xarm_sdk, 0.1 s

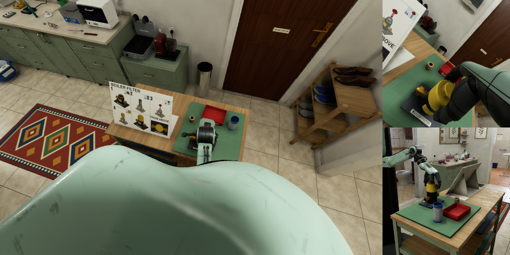R 426 252 1014, 0 0 -100, 88 47 0, 84, tips 19 4 149, 31 107 151, 8 108 150, -14 49 80. Camera 80 43 1800, 37 32 -87, 65 -76 0
arm.set_servo_cartesian([426.1, 252.5, 1013.6, -180.0, -0.2, 117.9])
arm.set_gripper_position(621)
arm.move_thumb(19.5, 4.4, 148.9)
arm.move_index(31.2, 107.3, 150.5)
arm.move_middle(8.4, 108.1, 150.2)
arm.move_ring(-13.5, 48.7, 79.6)

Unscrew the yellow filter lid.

arm.set_servo_cartesian([425.6, 252.0, 1013.6, -180.0, -0.2, 103.4])
arm.set_gripper_position(623)
arm.move_thumb(19.1, 4.3, 148.9)
arm.move_index(31.2, 108.3, 150.5)
arm.move_middle(8.4, 108.3, 150.3)
arm.move_ring(-13.5, 48.7, 79.7)
